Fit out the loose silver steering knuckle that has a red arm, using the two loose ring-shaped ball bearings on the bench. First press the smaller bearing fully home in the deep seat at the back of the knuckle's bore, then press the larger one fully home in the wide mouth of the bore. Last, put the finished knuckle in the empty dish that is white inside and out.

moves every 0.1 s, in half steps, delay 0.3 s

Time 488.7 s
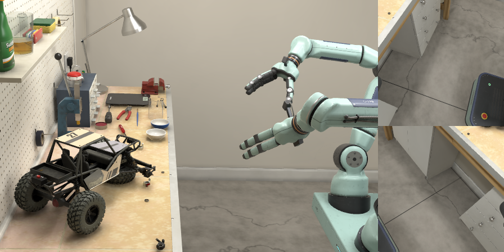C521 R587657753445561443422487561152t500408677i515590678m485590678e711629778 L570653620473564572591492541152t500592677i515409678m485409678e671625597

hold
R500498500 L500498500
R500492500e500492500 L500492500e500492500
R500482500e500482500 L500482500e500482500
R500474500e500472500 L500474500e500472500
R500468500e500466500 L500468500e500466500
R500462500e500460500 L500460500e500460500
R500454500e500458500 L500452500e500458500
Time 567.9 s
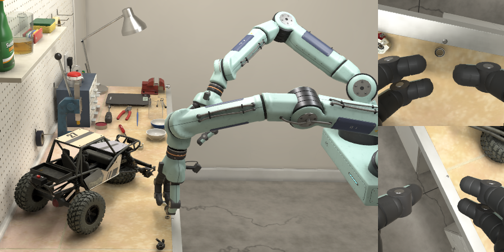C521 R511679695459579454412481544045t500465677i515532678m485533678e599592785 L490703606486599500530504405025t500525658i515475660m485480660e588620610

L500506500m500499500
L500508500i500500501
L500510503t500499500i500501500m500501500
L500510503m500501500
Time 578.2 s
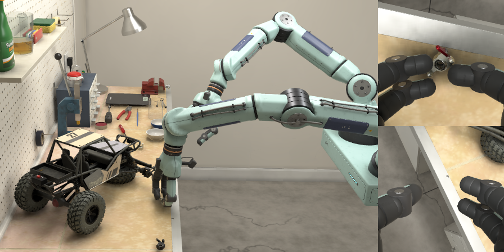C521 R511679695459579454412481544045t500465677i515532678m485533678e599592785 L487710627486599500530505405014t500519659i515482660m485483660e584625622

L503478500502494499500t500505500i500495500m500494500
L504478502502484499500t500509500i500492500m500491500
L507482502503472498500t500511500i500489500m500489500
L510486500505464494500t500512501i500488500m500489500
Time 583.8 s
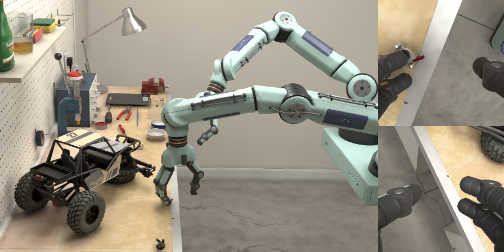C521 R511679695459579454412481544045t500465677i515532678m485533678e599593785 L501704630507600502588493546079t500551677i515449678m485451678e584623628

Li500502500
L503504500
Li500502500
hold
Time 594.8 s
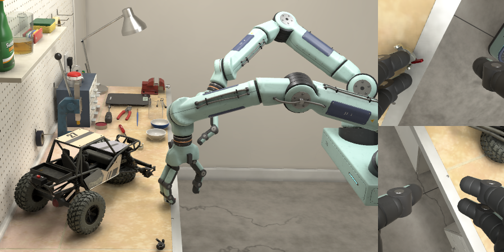C521 R512679695459579454412481544045t500465677i515532678m485533678e599593785 L503704633505600501584495554077t500551677i515452680m485451678e586614628

L504516502
L503512500i500498500
L503508500i500498500
L503506500
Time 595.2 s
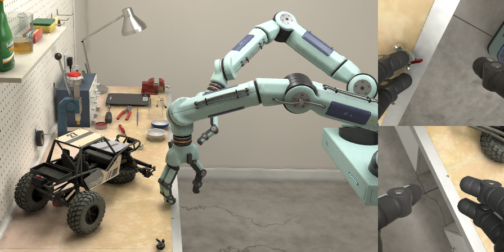C521 R512679695459579454412481544045t500465677i515532678m485533678e599592785 L504704633505600502584495554078t500551677i515451679m485451678e586615628

L502504499502502496500i500498499
L500500497i500498499
L500496497i500498499
L502492499
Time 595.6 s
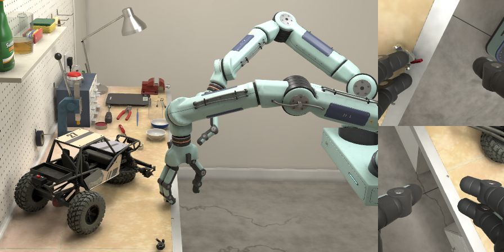C521 R511679695459579454412481544045t500465677i515532678m485533678e599593785 L504704632507600502584493554078t500551677i515451679m485451678e586617628

L505486496
L505482494
L507482492
L507488492i500501500
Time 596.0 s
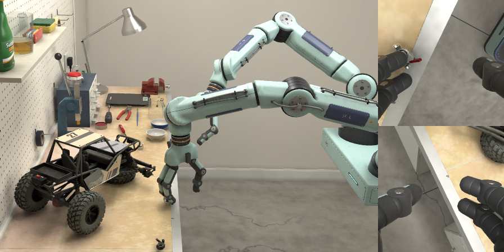C521 R511679695459579454412481544045t500465677i515532678m485533678e599592785 L504702632508600503584492553079t500551677i515449678m485451678e586616628

L505492496
hold
Li500501500
Li500501500
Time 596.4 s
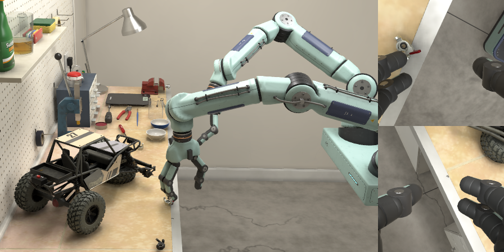C521 R511679695459579454412481544045t500465677i515532678m485533678e599592785 L505699631508600503584492553079t500551677i515449678m485451678e587613627

hold
hold
hold
hold
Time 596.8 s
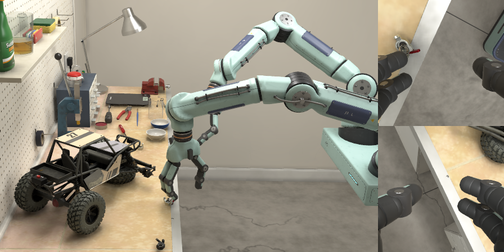C521 R511679695459579454412481544045t500465677i515532678m485533678e599592785 L505699631508600503584492553078t500551677i515450678m485451678e587613627

L496506501
L491512502
L490518503
L490516503
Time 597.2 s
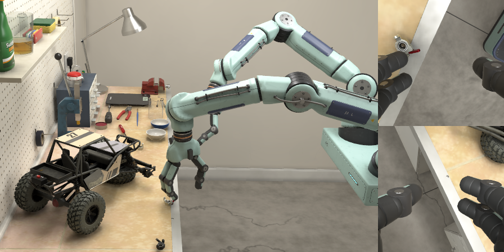C521 R511679695459579454412481544045t500465677i515532678m485533678e599592785 L505700631508600503584492553078t500551677i515450678m485451678e586614627

L494514502
L497508500
L500506500
hold
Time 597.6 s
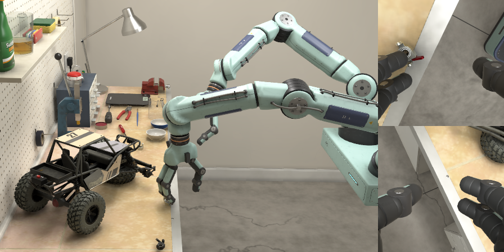C521 R511679695459579454412481544045t500465677i515532678m485533678e599592785 L503703631508600503584492553078t500551677i515450678m485451678e585619628

hold
hold
L500504500
L499504498
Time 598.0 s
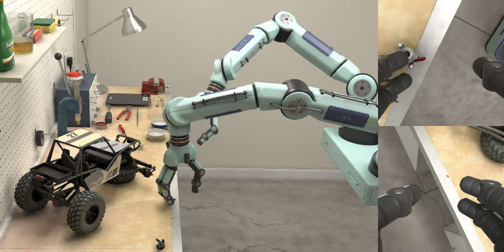C521 R511679695459579454412481544045t500465677i515532678m485533678e599592785 L503703631507600502584492554078t500551677i515451678m485451678e585619628

hold
L500504497i500499501
L500504497i500498501
hold
hold
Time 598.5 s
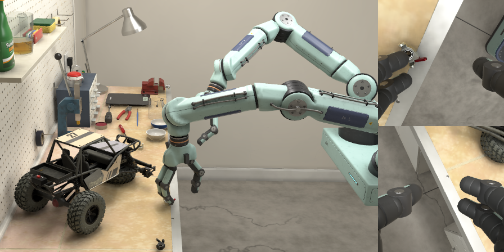C521 R511679695459579454412481544045t500465677i515532678m485533678e599593785 L502703631507600503584492553078t500551677i515452678m485451678e585620628

L502506499i500497501
L503508500i500496501
hold
L503510500i500495501
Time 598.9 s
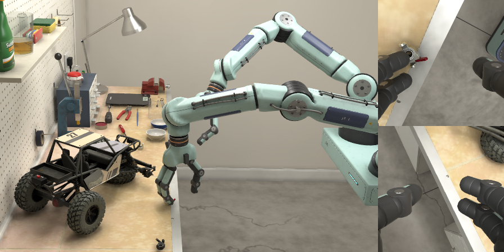C521 R511679695459579454412481544045t500465677i515532678m485533678e599592785 L502703631507600503584492553077t500551677i515452678m485451678e585620628

hold
L503510500i500497500
hold
Li500502499
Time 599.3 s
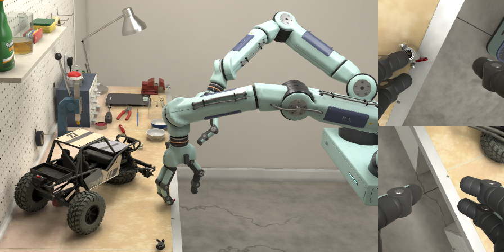C521 R511679695459579454412481544045t500465677i515532678m485533678e599593785 L502705631508600503584492553079t500551677i515448679m485451678e585621628

hold
hold
L502494499i500501500
L502488499500502500500
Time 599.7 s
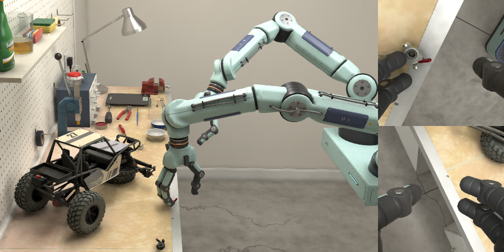C521 R511679695459579454412481544045t500465677i515532678m485533678e599592785 L502705631508600503584492553079t500551677i515450678m485451678e584621628

L502482496500510500500
L502482493500522500500
L505486486500538500500
L507494482500550500500
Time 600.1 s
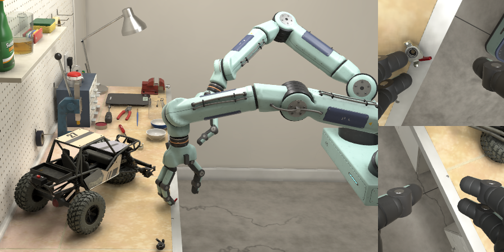C521 R511679695459579454412481544045t500465677i515532678m485533678e599592785 L502703630508600502586492551078t500551677i515450678m485451678e585620628

L506498478498556501500
L503498480500558500500
L500500480500558500500
L497502480500558500500
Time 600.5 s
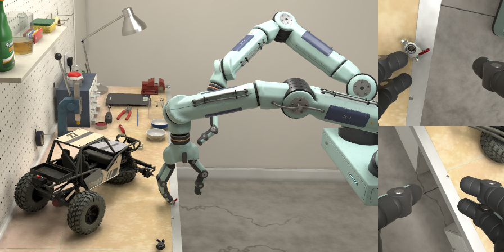C521 R511679695459579454412481544045t500465677i515532678m485533678e599593785 L503701627508600499598492519078t500551677i515450678m485451678e586617626

L496502481499554498500
L495502484499548498500
L497506490499532498500
L498508494500516500500
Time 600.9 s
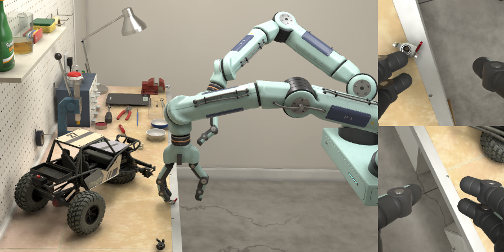C521 R511679695459579454412481544045t500465677i515532678m485533678e599593785 L503701622507600496596492473078t500551677i515450678m485451678e586617625

L499506498
L500504500
hold
hold
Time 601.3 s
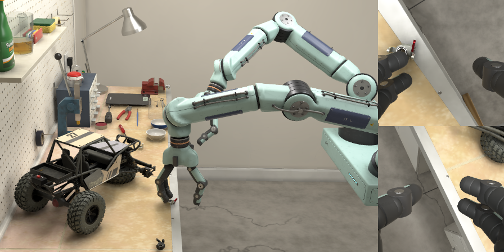C521 R511679695459579454412481544045t500465677i515532678m485533678e599592785 L502702621507600495592492462078t500551677i515450678m485451678e585619624

hold
L498500501
hold
L500502500
L500504500
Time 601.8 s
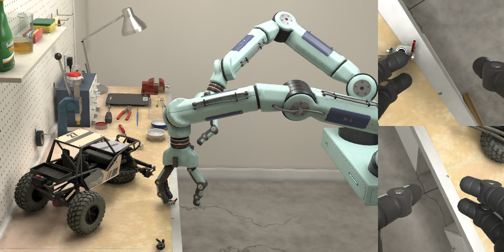C521 R511679695459579454412481544045t500465677i515532678m485533678e599593785 L502703621507600495592492462078t500551677i515450678m485451678e585619624

L502506499
L502506499
L503508498
L503508498
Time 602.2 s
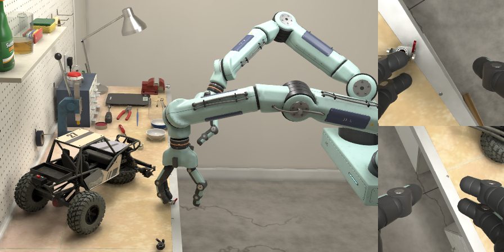C521 R511679695459579454412481544045t500465677i515532678m485533678e599592785 L502703621507600495592492462078t500551677i515451678m485451678e585619624

L503508498
Li500499501
L503508500
hold
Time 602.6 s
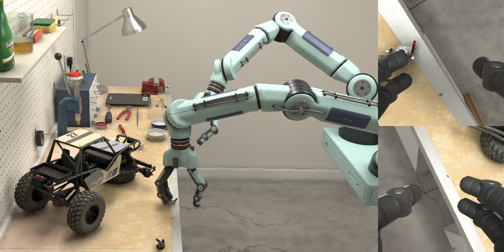C521 R511679695459579454412481544045t500465677i515532678m485533678e599593785 L502704621506600495592493462078t500551677i515451678m485451678e586618624

hold
L504512499
L506514498i500498501
L506516498
L506520498
L509522498
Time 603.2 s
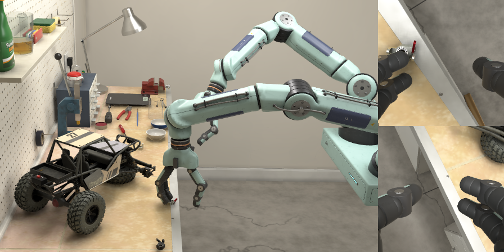C521 R511679695459579454412481544045t500465677i515532678m485533678e599593785 L502704621505600495592493462078t500551677i515451678m485451678e586617623

L509524498
Li500498502
hold
hold
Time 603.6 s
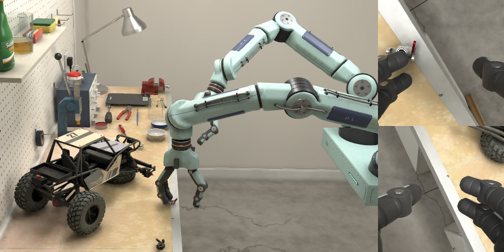C521 R512679695459579454412481544045t500465677i515532678m485533678e599592785 L503704621504600496592495462078t500551677i515451677m485451678e586616622

L510526497
L510530497
L512532499
L513536498i500498503
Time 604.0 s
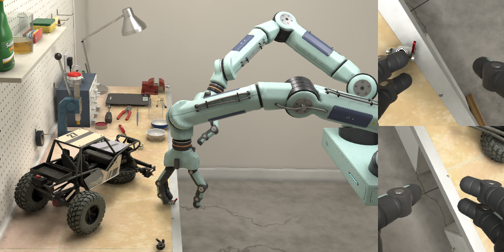C521 R512679695459579454412481544045t500465677i515532678m485533678e599593785 L503704621503600496592495462078t500551677i515451677m485451678e587615622

L513538498
L513540498i500498503
L513540498
L513540498
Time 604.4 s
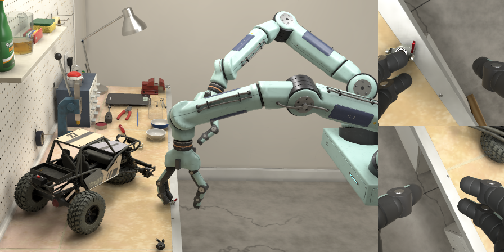C521 R512679695459579454412481544045t500465677i515532678m485533678e599592785 L503704621502600497592497462078t500551677i515450677m485451678e587614621

Li500498504
hold
L513540498
L515544496
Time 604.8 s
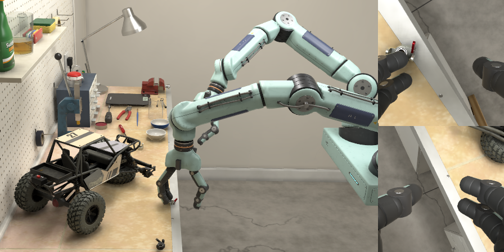C521 R512679695459579454412481544045t500465677i515532678m485533678e599593785 L503704621501600497593498462078t500551677i515450677m485451678e587613620

L516548498
L518552497
L518556497
L518558497i500498504
L519558498
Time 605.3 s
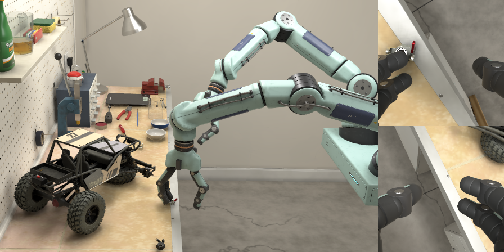C521 R512679695459579453412481544045t500465677i515532678m485533678e599592785 L503704621500600498593499462078t500551677i515450677m485451678e588612620

L519558498
L520558500
hold
hold
